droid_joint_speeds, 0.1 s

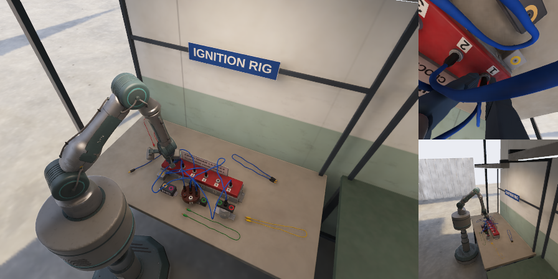R joints 46 46 124 93 19 -146, 419 -284 117, 37 10 -93, -16 99 4, 19. Torso joints 330. Base. Camera -422 -559 1179, 70 4 -71, 7 -100 2

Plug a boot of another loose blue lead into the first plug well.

[0.00, -0.41, 0.11, -0.83, 0.02, 0.88, 0.78, 0.000, 0.000, 0.000, 0.00]
